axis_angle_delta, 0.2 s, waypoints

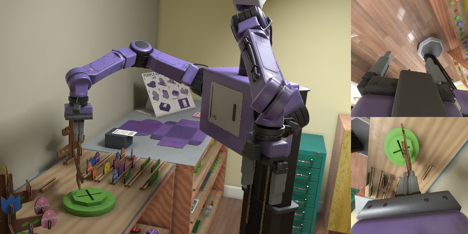R 559 -282 1042, 0 -1 -100, 99 -12 0, 5. L 333 483 1149, 0 0 -100, 0 -100 0, 94. Base. Camera 922 1194 1560, -44 -86 -27, -90 44 6

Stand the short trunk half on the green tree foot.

right position: -2.3 4.1 -0.1; rotation: 0.09 0.02 1.00 7.5; gripper: 0.0
left position: 0.1 0.0 0.0
